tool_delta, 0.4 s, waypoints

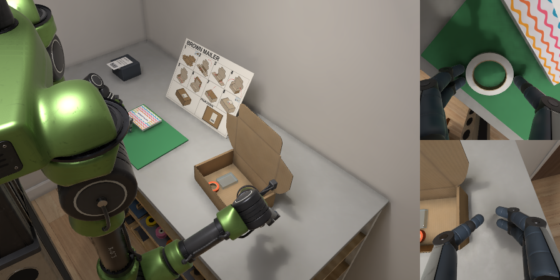R 176 883 638, 49 82 30, 52 0 -86, 19, tips 0 -19 145, 12 18 146, -12 18 147. L -395 1013 1165, 0 100 0, 100 0 -5, 80, tips 0 49 145, 12 -50 147, -12 -48 147. Base. Camera 1839, 0 68 73, 100 0 0

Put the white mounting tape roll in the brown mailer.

R500501500500499499501t500500500m500500500 L500499503500500500478t500488500i500506500m500507500 B500500500
